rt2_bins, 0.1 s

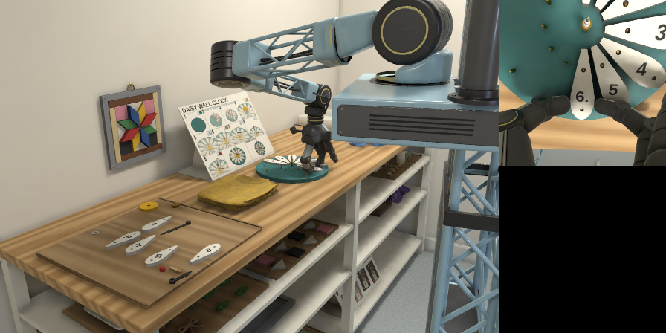R 401 -553 29, 1 -1 -100, -24 -97 1, 32, tips 0 -29 158, 30 123 159, 0 26 160, -30 117 164. Base. Camera 4 1023 583, 37 -87 -32, -93 -38 -3

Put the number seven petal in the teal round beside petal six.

0 128 128 133 128 128 128 199 128 128 128 128 128 128 128 128 128 128 128 128 128 128 128
